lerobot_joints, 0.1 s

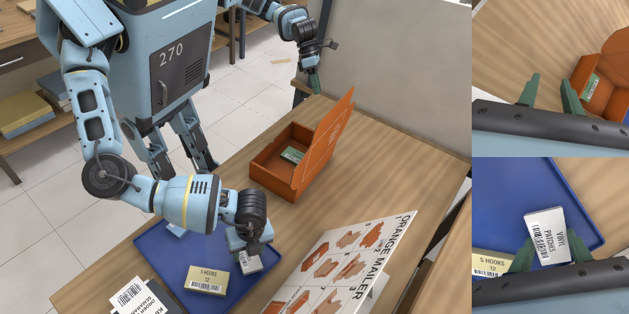R joints 62 34 -61 72 58 -84 69, 526 -283 803, 0 0 -100, 61 79 0, 53. L joints 13 61 -11 128 50 -70 -121, 408 337 930, 49 -17 -86, 24 -92 32, 36. Torso joints 496. Base. Camera 720 -615 1582, -40 56 -73, 82 58 0
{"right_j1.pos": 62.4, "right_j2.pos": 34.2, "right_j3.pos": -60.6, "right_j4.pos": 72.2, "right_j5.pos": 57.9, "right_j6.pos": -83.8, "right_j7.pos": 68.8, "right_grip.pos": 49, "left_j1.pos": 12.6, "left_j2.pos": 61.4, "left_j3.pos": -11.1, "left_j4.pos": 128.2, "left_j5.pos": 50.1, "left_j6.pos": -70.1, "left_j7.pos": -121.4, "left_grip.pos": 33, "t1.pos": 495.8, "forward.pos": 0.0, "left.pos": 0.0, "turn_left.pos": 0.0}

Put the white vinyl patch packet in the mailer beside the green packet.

{"right_j1.pos": 64.0, "right_j2.pos": 36.3, "right_j3.pos": -60.0, "right_j4.pos": 77.7, "right_j5.pos": 59.3, "right_j6.pos": -87.8, "right_j7.pos": 70.9, "right_grip.pos": 43, "left_j1.pos": 12.5, "left_j2.pos": 61.4, "left_j3.pos": -11.0, "left_j4.pos": 128.3, "left_j5.pos": 50.1, "left_j6.pos": -70.0, "left_j7.pos": -121.4, "left_grip.pos": 33, "t1.pos": 496.0, "forward.pos": 0.0, "left.pos": 0.0, "turn_left.pos": 0.0}
